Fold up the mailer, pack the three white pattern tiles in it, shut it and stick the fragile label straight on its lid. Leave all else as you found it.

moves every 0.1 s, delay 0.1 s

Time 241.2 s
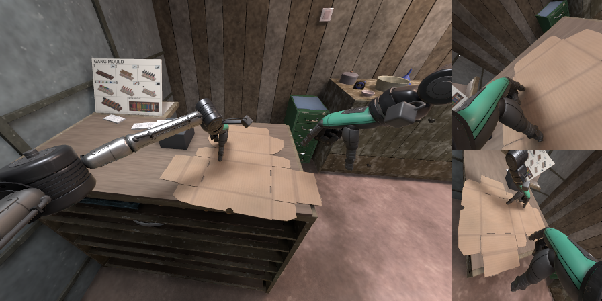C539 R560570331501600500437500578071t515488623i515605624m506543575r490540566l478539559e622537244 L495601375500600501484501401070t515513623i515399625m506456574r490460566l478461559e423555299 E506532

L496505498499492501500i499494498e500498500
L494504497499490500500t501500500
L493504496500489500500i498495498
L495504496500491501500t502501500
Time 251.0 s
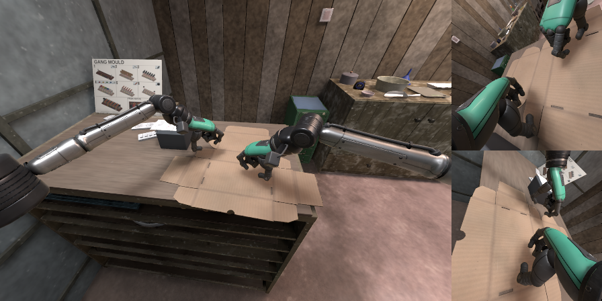C539 R517597339500600500425500567021t516521607i517573608m506543574r490540567l479539560e604547272 L482595369505600506411507456028t516483607i516423608m506457574r490460566l479461560e406554291 E506532

L489500503500519498500
L489501503500519498500
L490502503499518497500
L490501503499517497500
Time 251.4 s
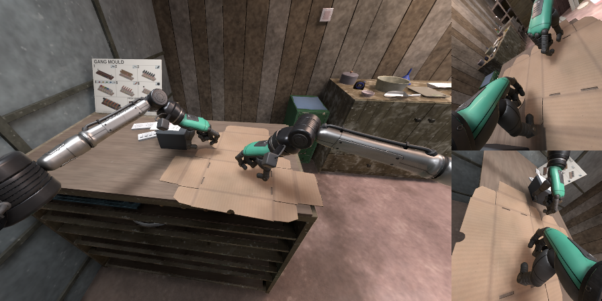C539 R517597339500600500425500567021t516521607i517573608m506543574r490540567l479539560e603547272 L478595370510599503402510481028t516483607i516423608m506457574r490460566l479461560e409555293 E506532

L491501502500516498500
L493500501500512498500
L496500500500508499500
hold
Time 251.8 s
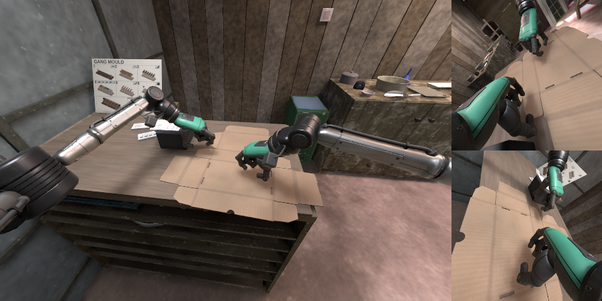C539 R517597339500600500425500567021t516521607i517573608m506543574r490540567l479539560e603547272 L474595371514599500401514501028t516483607i516423608m506457574r490460566l479461560e416555296 E506532

L500500500
hold
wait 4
R500500499
R500500498
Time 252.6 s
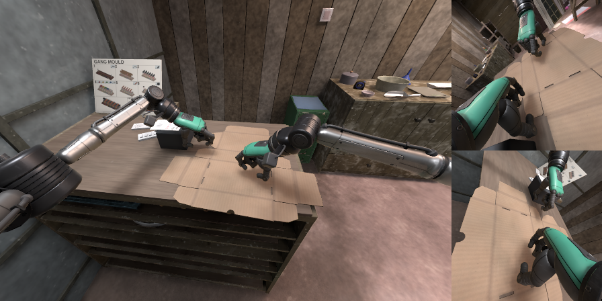C539 R517597339500600500425500567021t516521607i517573608m506543574r490540567l479539560e603547272 L474596371514599500401514503028t516483607i516423608m506457574r490460566l479461560e417554297 E506532

hold
hold
R500500500 L499501500
R499504500 L499505501500501500500
R499509499 L498510502
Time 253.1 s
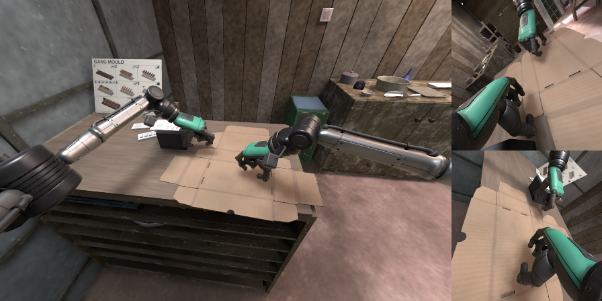C539 R517597338500600500425500567021t516521607i517573608m506543574r490540567l479539560e603548272 L474596371514599500401514503028t516483607i516423608m506457574r490460566l479461560e417554297 E506532

R498515498499500501500 L498516503
R498517497 L498518504
R499516498 L499516503
R499512499 L500512501
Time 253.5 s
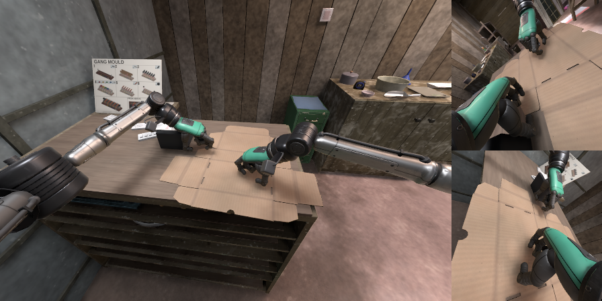C539 R516603338499600499425500567021t516521607i517573608m506543574r490540567l479539560e603550272 L473602372514599500401514504028t516483607i516423608m506457574r490460566l479461560e420556297 E506532

R500512499e499501501 L501509500
R500514499 L501507501
Rt501500501
hold
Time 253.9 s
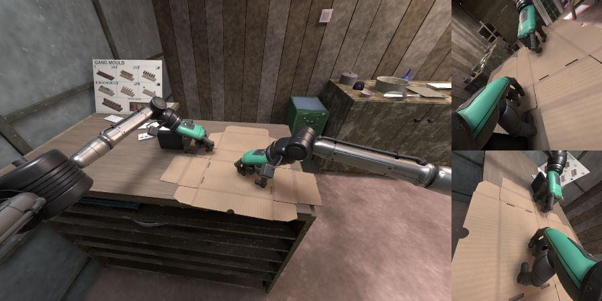C539 R516604338499600500426499567021t516521605i517573607m506543574r490540567l479539560e603550273 L473604373514599500401514503028t516483606i516423608m506457574r490460566l479461560e421557298 E506532

L501506501
Rt501502501i500498501m500500499r500500498l500500499
Rt501504500i500496500m500500497r500500497l500500497
Rr500500497l501500497
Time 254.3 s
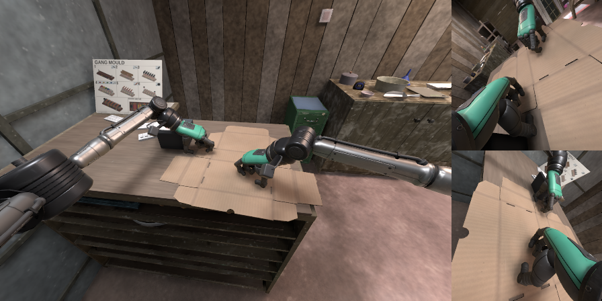C539 R516604338499600500426499567021t516522605i517572606m506543574r490540565l479539559e603550273 L473604373513599501401513503028t516483606i516423608m506457574r490460566l479461560e420557298 E506532

R500514500m500500497r500500497 L503506501
Rm500500497r500500497l501501498 L505505500
R499515501t501501502i500500502m500500497r500500497l500500498 L508505499t501501501
R499516500t501499502m500500497r500501498l500501498 L509504499
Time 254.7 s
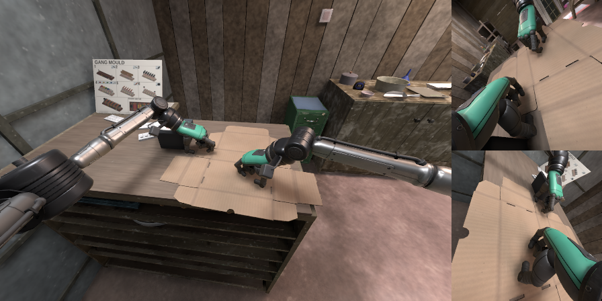C539 R515604338499600500426499567017t516524604i517569605m506544569r490540562l479540556e603550273 L474604373513599500401513503028t515483606i516423608m506457574r490460566l479461560e421557298 E506532

R499516500i499502502m500500499 L508502500
R499517499t501498503m500500501r500501501l500500501 L506501500
Rm500500503r500500502l500499502 L505497501
Ri499503503r500500502l500499503 L505494501t501498499e499494502
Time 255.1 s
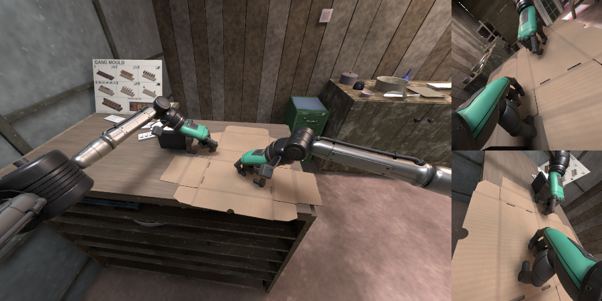C539 R515604338499600501426499567016t515524603i517568605m506543569r490541561l479540555e603550273 L477604372513599500401513503030t515485608i516423608m506457574r490460566l479461560e421558298 E506532

Rt501498503m500500502r500500502 L507488501499500499500
Rm500500502 L510484500t502497498
Rr500500502l500500501 L516481498t502496498
Ri499504502 L522480497t503495497
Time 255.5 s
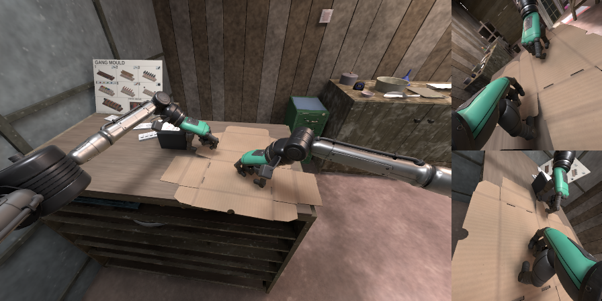C539 R515604339499600501426499567017t515524604i517568605m506543572r490540563l479539557e603550273 L478599372513599500401513503031t515486608i516423608m506457574r490460566l479461560e421555299 E506532

Rt502498502m500500501 L529484495
L534492494t503495498
Rl501500501 L536502494t503496498
L533512495
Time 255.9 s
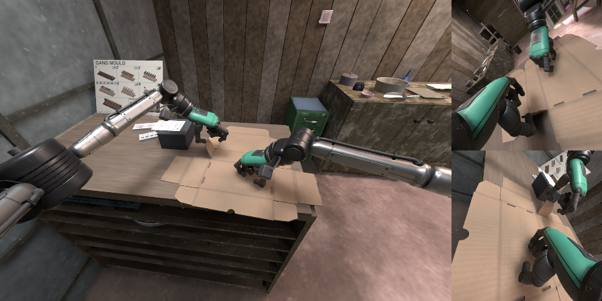C539 R515604339499600501426499567017t514524604i517569605m506543573r490540565l478539558e603550274 L488590370514599501401514503024t515479605i516423608m506457574r490460566l479461560e422553301 E506532

L528519496
R501517500 L525514497t500502500
L521518497t500503501
L516522499t499503501
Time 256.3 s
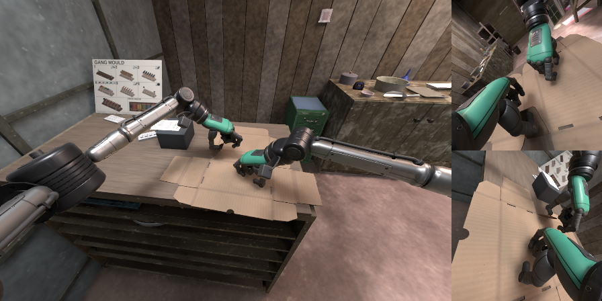C539 R515604338499600501425499566017t514524604i517569605m506543573r490540565l479539559e602550274 L499596367514599499401514503025t518480605i516423608m506457574r490460566l479461560e427555301 E506532

Rm500500501 L510520501t499503501
L505513502t499503500e502501500
L501505502t499502500
L497497503
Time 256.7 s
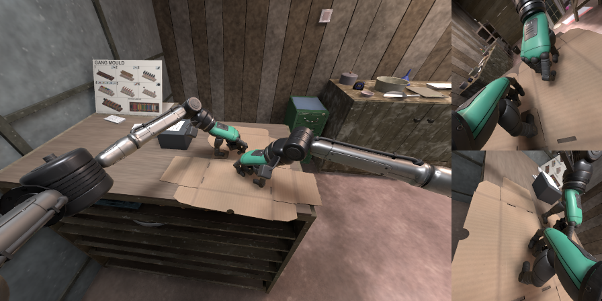C539 R515604338499600501425499566017t514524604i517569605m506543573r490540565l479539559e602550274 L503602366514599499401514503028t517483607i516423608m506457574r490460566l479461560e429558301 E506532

L492484505t499501500
L486474506
L478473503
L471479498t500499500
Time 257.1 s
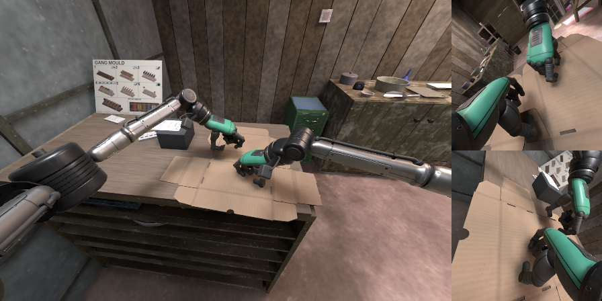C539 R515604338499600501425499566017t514524604i517569605m506543574r490540565l479539559e602550274 L499594367514599500401514503029t516484607i516423608m506457574r490460566l479461560e427555301 E506532

L466486493
L465492490
L465500485
L465505482e464502482
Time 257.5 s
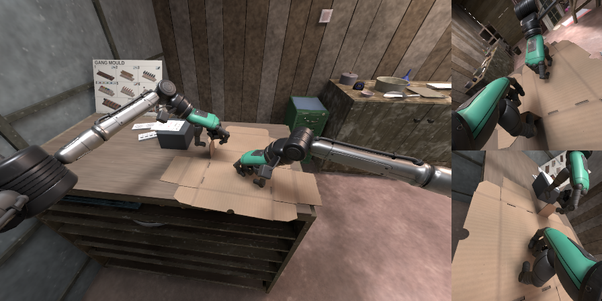C539 R515604338499600501425499567017t514524604i517569605m506543574r490540565l479539559e602550274 L485588363514599500401514503028t516483607i516423608m506457574r490460566l479461560e415554297 E506532

L466507480
L467508478
L473510472
L480512465
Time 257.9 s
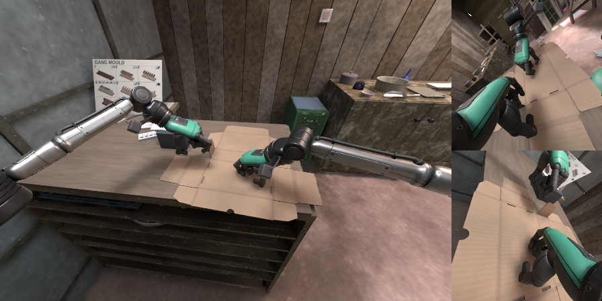C539 R515604338499600500425499567017t514524604i517569605m506543574r490540565l479539559e602550273 L471590353514599500401514503028t516483607i516423608m506457574r490460566l479461560e400555288 E506532

L485513459
L487513458
L490512463e476492472
L493509473
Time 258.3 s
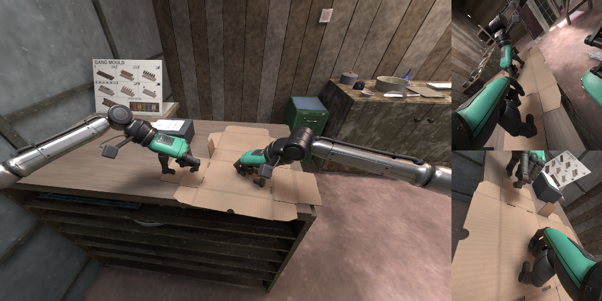C539 R515604338499600501425499567017t514524604i517569605m506543574r490540565l479539559e602550274 L465595335514599500401514503028t516483607i516423608m506457574r490460566l479461560e387556275 E506532

L496506486
L498504496
hold
hold
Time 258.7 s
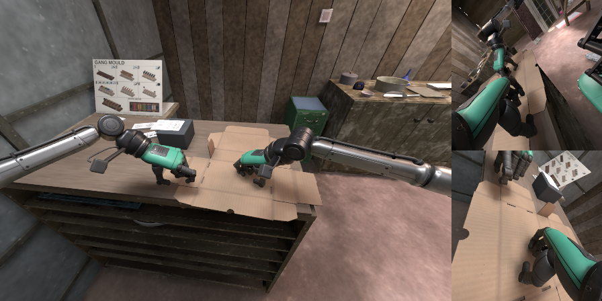C539 R515604338499600501425499567017t514524604i517569605m506543574r490540565l479539559e602550274 L464597329514599500401514503028t516483607i516423608m506457574r490460566l479461560e382553269 E506532

hold
hold
L499502504
R501517500499500500500 L499502505
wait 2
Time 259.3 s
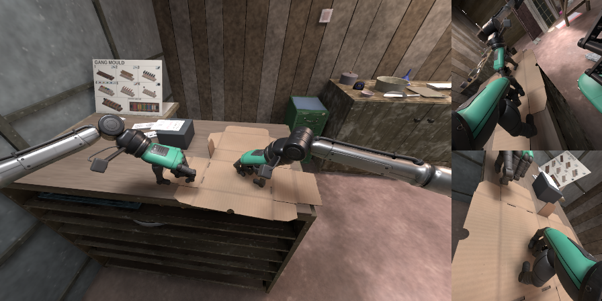C539 R515604338500600501425499566017t514524604i517569605m506543574r490540565l479539559e602550274 L463597330514599499401514503028t516483607i516423608m506457574r490460566l479461560e382554269 E506532

hold
L501512502
L502521502
L502523501
L502517501
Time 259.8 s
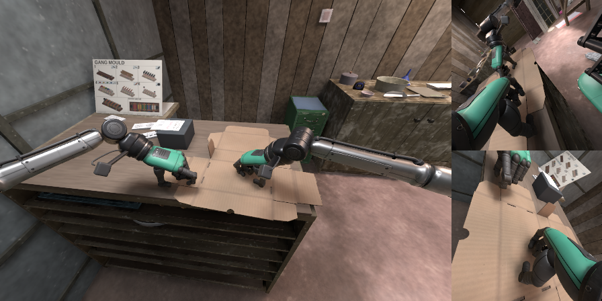C539 R515604338500600501425499566017t514524604i517569605m506543574r490540565l479539559e602550274 L464601330514599500401514503028t516483607i516423608m506457574r490460566l479461560e383555269 E506532

L505511501
L507506501
L509506500
L509505500
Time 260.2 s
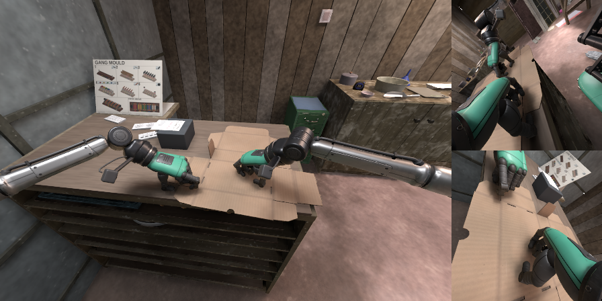C539 R515604339500600501425499566017t514524604i517569605m506543574r490540565l479539559e602550274 L465604330514599500401514503028t516483607i516423608m506457574r490460566l479461560e383556270 E506532

L508503500
L505501501
L505497500
L506491500
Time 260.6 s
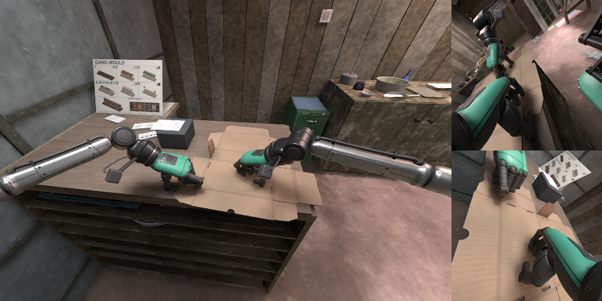C539 R515604338500600501425499566017t514524604i517569605m506543574r490540565l479539559e603550274 L468604329513599500401513503030t515485607i516423608m506457574r490460566l479461560e384557270 E506532

L510485500t501497498
L514481499
L521481497t501495497
L527483496t501494497
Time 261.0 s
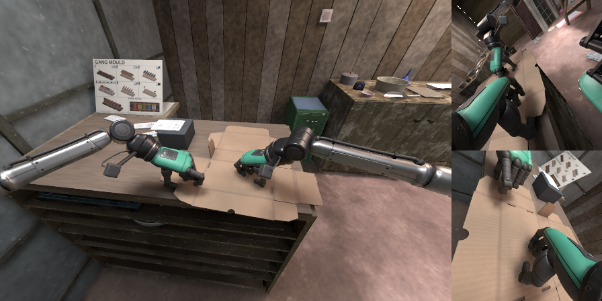C539 R515604338500600501425500567017t514523604i517569605m506543574r490540565l479539559e603550273 L470598329513599500401513503032t515487608i516423608m506457574r490460566l479461560e385556271 E506532

L533490494
L536497495t500494497e512501515
L536507495e514505515
L534516496t498497499
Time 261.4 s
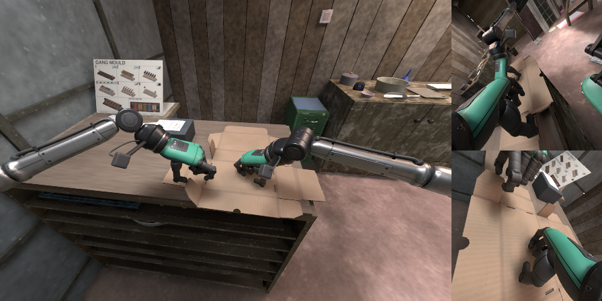C539 R515604339500600501425499566017t514524604i517569605m506543574r490540565l479539559e603550274 L479590327513599500401513503027t518482606i516423608m506457574r490460566l479461560e388555276 E506532

L529526497t498503501
L523529498t499507502
L516522499
L511521499t500504501
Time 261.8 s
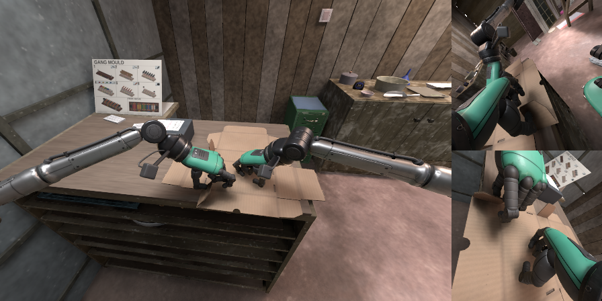C539 R514604338499600501425499566017t514524604i517570605m506543574r490540565l479539559e602550273 L491597324513599499401513503025t516480605i516423608m506457574r490460566l479461560e393559280 E506532

L506515501500500500500
L502506501t500503501
L496493503t500502500
L491484504t500502500
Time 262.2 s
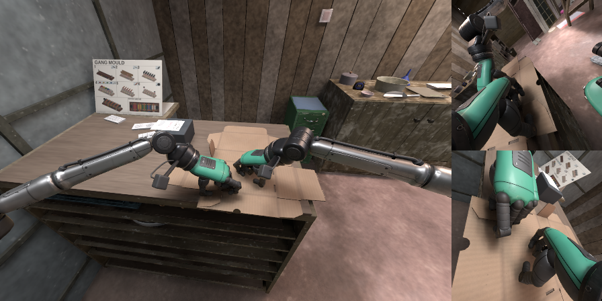C539 R515604338500600501425499566017t514524604i517570605m506543574r490540565l479539559e602550273 L494602323514599499401514503028t516483606i516423608m506457574r490460566l479461560e395561281 E506532

L486474507
L482472510
L476477518t501500500
L472484525t500499500e494489498
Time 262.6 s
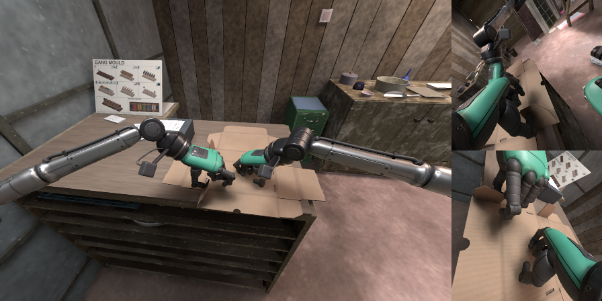C539 R515604338500600501425499566017t514524604i517570605m506543574r490540565l479539559e602550273 L489593325514599500401514503029t516484607i516423608m506457574r490460566l479461560e392558280 E506532

L472493530
L475500533
L477506536
L477507536t501496500i501503500
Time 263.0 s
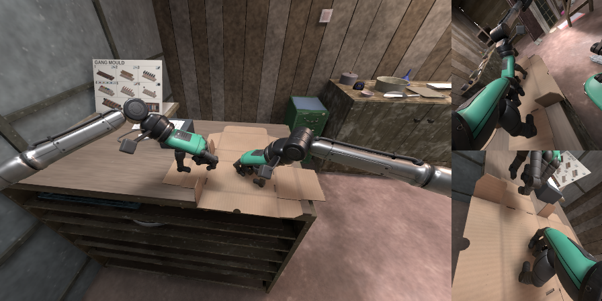C539 R515604338500600501425499566017t514524604i517570605m506543574r490540565l479539559e602550273 L478589336514599500401514503028t516483607i516423608m506457574r490460566l479461560e391555280 E506532

L473509532500501500500t501494500i501505500
L468510527500502500500i501505500
L460513521500504500500i500505500
L456515515500505501500i500504500
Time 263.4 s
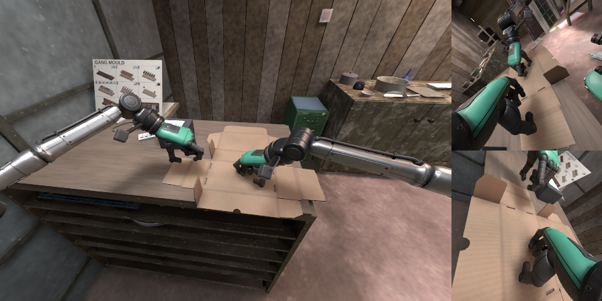C539 R515604338500600501425499566017t514524604i517570605m506543574r490540565l479539559e602550273 L466592348514599499401514505021t516478607i517428608m506457574r490460566l479461560e394556283 E506532

L461514510500505501500e497498498
L470511507t500502499i500502499e498498500
L482507506500502500500t500498499i501504499m500500499r500500498l500500499e499498500
Lt500498500i500501500m501500500r500500499
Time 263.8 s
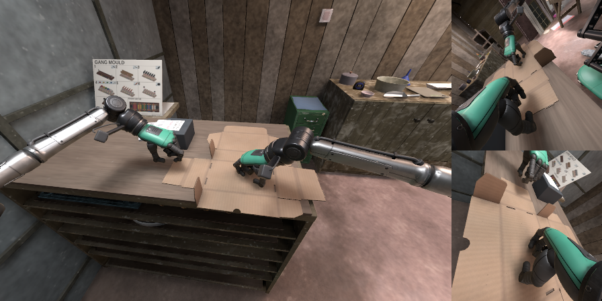C539 R515604338500600501425499566017t514524604i517570605m506543574r490540565l479539559e602550273 L451597352514599499402514511018t517477607i517431608m506457574r490460566l479461560e394556282 E506532

L499502503t500497499i500502499m500500499
Lt501499500i500498500m500500501r500500501
hold
hold
L502510497499497501500
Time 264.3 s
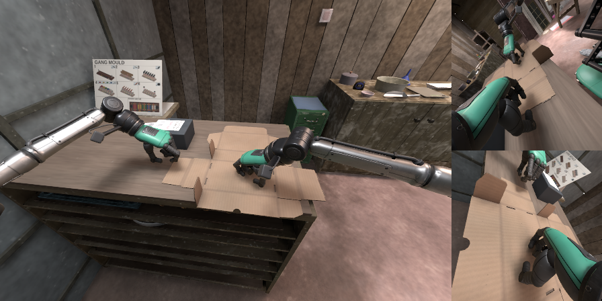C539 R515604338500600501425499566017t514524604i517570605m506543574r490540565l479539559e602550273 L449597353514599499402514512015t517475606i517432607m506457574r490460566l479461559e393556282 E506532

L504519493499495501500
L505522493499496500500
L505517497500497499500
L506511500
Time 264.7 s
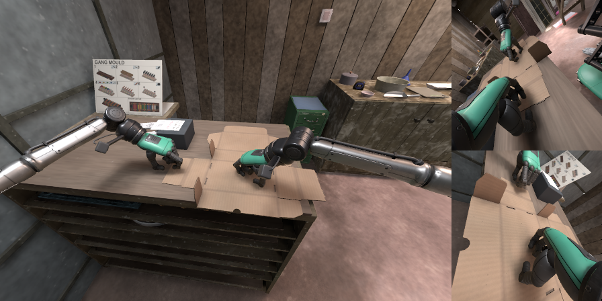C539 R515604338500600501425499566017t514524604i517570605m506543574r490540565l479539559e602550274 L450604350513599499401513507015t517475606i517432607m506457575r490460566l479461559e391558279 E506532

L507506501
L509505501
L510504500t500500501
L509502500
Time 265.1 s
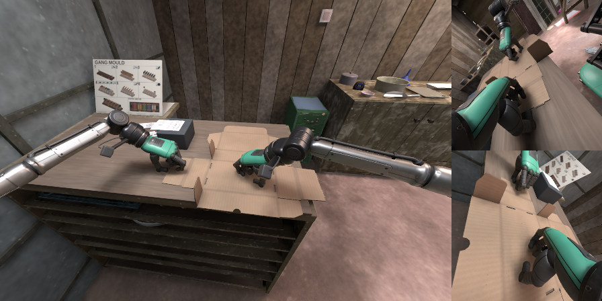C539 R515604339500600501425499566017t514524604i517570605m506543574r490540565l479539559e602550274 L453605350514599499401514506015t517474605i517432607m506457575r490460566l479461559e391559279 E506532

L507500501t500500501
L506497501
L507493501
L509487501t500497498
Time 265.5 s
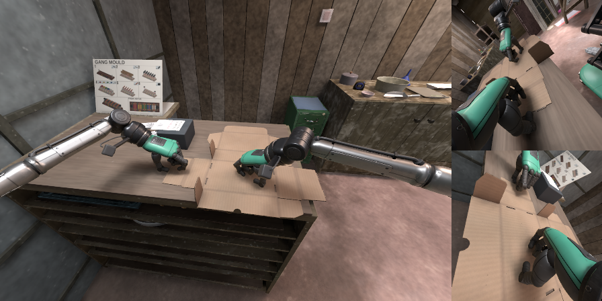C539 R515604338500600501425499566017t514524604i517570605m506543574r490540565l479539559e603550273 L454604349513599499401513505018t517477608i517432607m506457575r490460566l479461559e392559279 E506532

L512483500
L517482499t500494497
L520484499t501493496
L519489499t501491496
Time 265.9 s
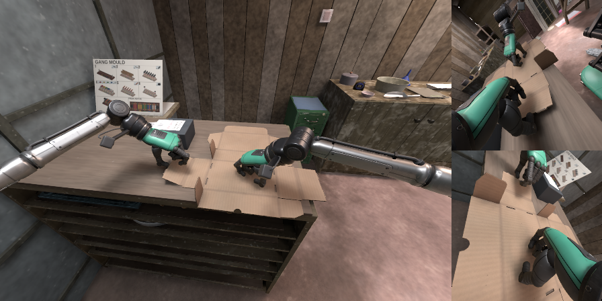C539 R515604339500600501425499567017t514524604i517569605m506543574r490540565l479539559e603550273 L457596349513599500401513505021t516480609i517432607m506457575r490460566l479461559e392557280 E506532

L512495500t501491496
L495499503t501491497
L480503505499501499500t501492498
L477512506499500495500t501497500e494501493
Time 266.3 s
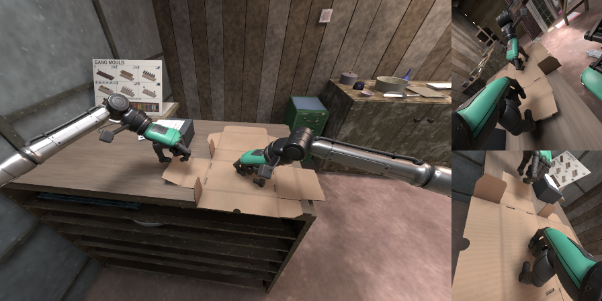C539 R514604338499600501425499566017t514524604i517570605m506543574r490540565l479539559e602550273 L457593349514599499401514506013t517472604i517432607m506457575r490460566l479461559e392556280 E506532

L483521504499500491500t500503502
L492526503499500489500
L497523503499500491500t499504502
L499515503499500495500
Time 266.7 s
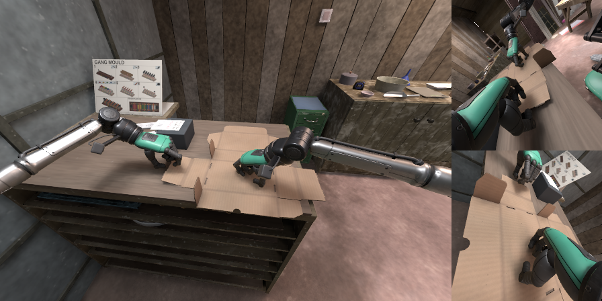C539 R515604338499600501425499566017t514524604i517570605m506543574r490540565l479539559e602550273 L452601350526597498404526506014t517473605i517432607m506457575r490460566l479461559e390558278 E506532

L500506503500500498500
hold
L500502502
hold
L500502502
hold
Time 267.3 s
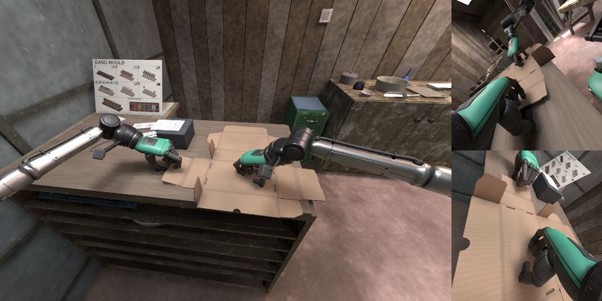C539 R515604338499600501425499566017t514524604i517570605m506543574r490540565l479539559e602550273 L452603350528596498404528506016t517475606i517432607m506457575r490460566l479461559e391561277 E506532

Lt501500500
L500502501
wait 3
L506502501
L512502500
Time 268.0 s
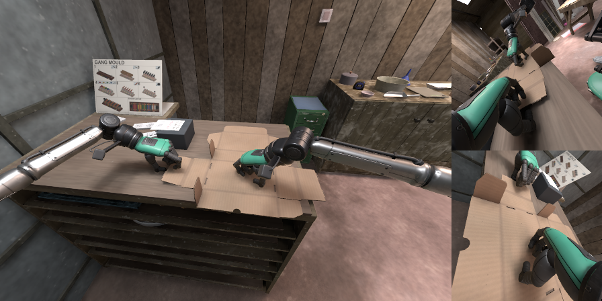C539 R515604338499600501425499566017t514524604i517570605m506543574r490540565l479539559e602550273 L452603349528596498404528506015t517475606i517432607m506457575r490460566l479461559e391560277 E506532

L516500500500500502500
L516498500500500506500
L513492501500500510500
L510486501500500511500
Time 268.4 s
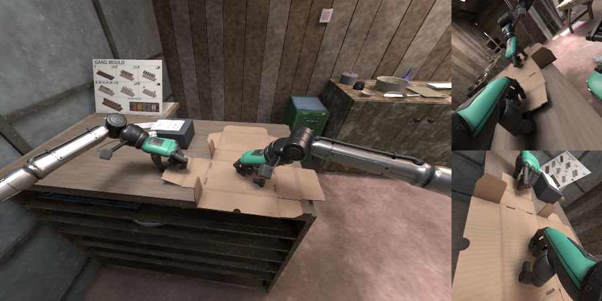C539 R515604338499600501425499566017t514524604i517570605m506543574r490540565l479539559e602550273 L457603349524597498403525506016t518475606i517432607m506457575r490460566l479461559e391560278 E506532

L509479501500500508500t499500500
L511475500i500502500e501488506
L513474500i500505501
L515476500500500500500
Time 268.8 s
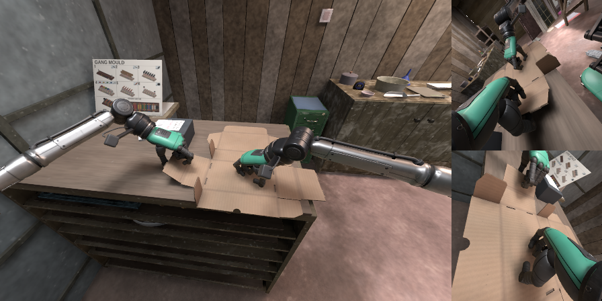C539 R515604338499600501425499566017t514524604i517570605m506543574r490540565l479539559e602550273 L461595348513599499401514506016t517475607i517432607m506457575r490460566l479461559e392556281 E506532

L517478500i500505500
L519480500500500501500i501506500
L520483499500500505500i501506500
L521487499500500509500i500505500
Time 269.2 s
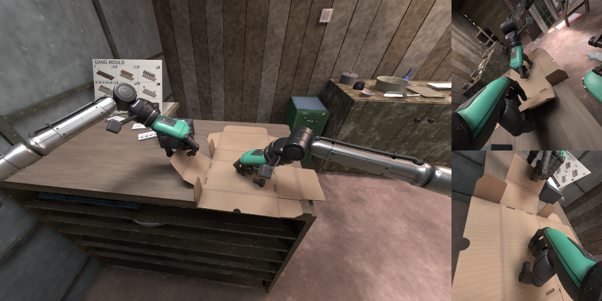C539 R515604338500600501425499566017t514524604i517570605m506543574r490540565l479539559e602550273 L468585347513599499401513506013t517475607i518438608m506457575r490460566l479461559e394553283 E506532

L521490499500500511500i500506500
L519493499500500511500i501506500
L514496500500500509500i501506499
L508498501500500507500t501495498i501503497m500500499r500500499
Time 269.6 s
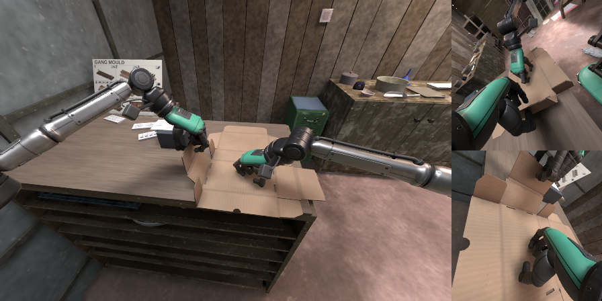C539 R515604338499600501425499566017t514524604i517570605m506543574r490540565l479539559e602550273 L475580346499600500400499506009t517475607i519446609m506457575r490460566l479461559e400550289 E506532

L505500502500500506500t501490497i501506495m500500497r500500497l500500498
L504502502501500507500t502485494i502509492
L504505502501500511500t501487494i502509493m500500497r500500497l501500497
L503509502500500515500t501487495i502511495m500500497r500500497e513490509
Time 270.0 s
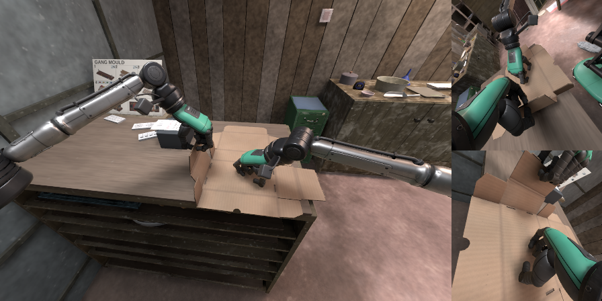C539 R515604338500600501425499566017t514524604i517570605m506543574r490540565l479539559e602550273 L478579345489599500401489506000t518468605i520452604m506456572r490460564l478461558e403548292 E506532

L503515502500500515500t502487494i502512494l501499498
L501519502500500513500t502487493m500500497r500500497l500500498
L498523502500500509500t502487491i503513490m500500497l500500498
L497524503m500500497r499500497l500500498
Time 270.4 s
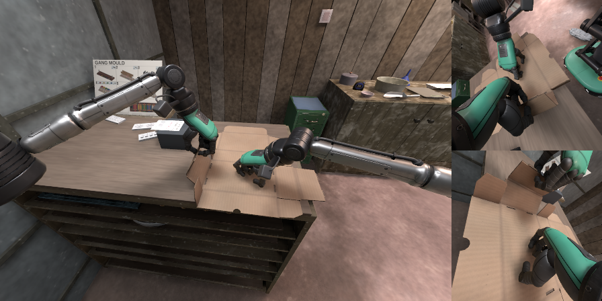C539 R515604339499600501425499566017t514524604i517570605m506543574r490540565l479539559e602550274 L477583345469595502405469506000t517466607i520451607m506456569r491460561l479460555e408545296 E506532

L496520503
L494513503499500497500t502490494i503511492m500500498l500500499
L490503504499500491500t500496498i501505497m500500501r500500501
L486496504499501486500t500501500i500501500r501500501l500500501
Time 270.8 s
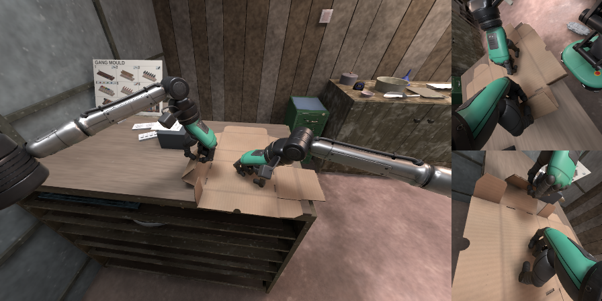C539 R515604339500600501425499566017t514524604i517570605m506543574r490540565l479539559e602550274 L475589346466594502406466505000t517466606i519450608m507456566r490460558l479460553e408547295 E506532

L484492505498501483500t500502500i500499500
L485492505498500482500t500503500i500498500
L488490505498500482500t500503500i500497500
L491487504499500485500t500506501i499493500m500500501r500500501l501500501
